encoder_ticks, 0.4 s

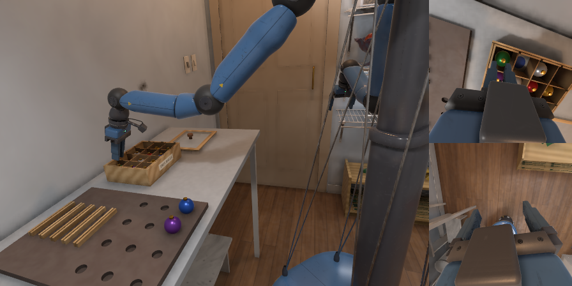R joints 33 -4 117 0 -93 0, 413 -432 80, 29 -19 -94, -54 -84 0, 94. L joints 49 38 62 0 -83 0, 493 695 102, 18 21 -96, 76 -65 0, 18. Torso joints 781. Base. Camera -489 751 477, 84 -40 -37, -46 -88 -9
2424,2005,3376,2049,991,2044,94,2609,2476,2754,2047,1099,2050,18,781,0,0,2048

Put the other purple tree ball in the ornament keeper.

2424,2005,3375,2049,991,2045,94,2670,2348,2994,2037,988,2082,23,781,0,0,2048
